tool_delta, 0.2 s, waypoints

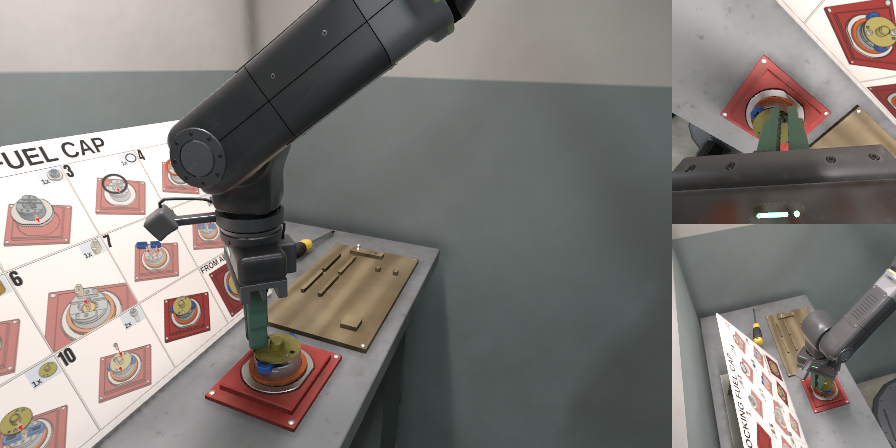R -85 293 415, 0 100 0, -37 0 93, 8. Base. Camera 344, 1 35 94, 100 -2 0

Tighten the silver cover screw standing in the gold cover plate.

R499503500500500552497
